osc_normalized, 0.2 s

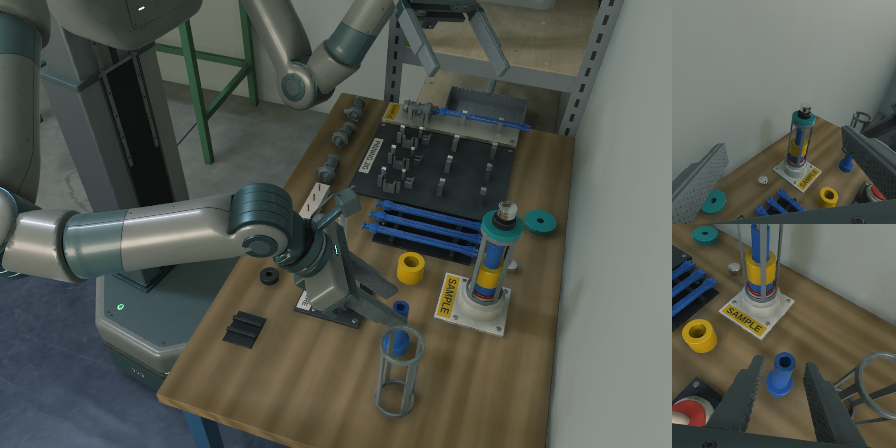R 752 -291 105, 51 41 -76, 63 -78 0, 46. L 703 51 303, 71 -61 -35, -57 -79 23, 128. Camera 939 -780 787, -35 61 -71, 87 50 1

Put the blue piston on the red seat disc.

[0.045, 0.034, -0.116, 0.000, 0.000, 0.000, 0.29, 0.000, 0.000, 0.000, 0.000, 0.000, 0.000, -1.00]
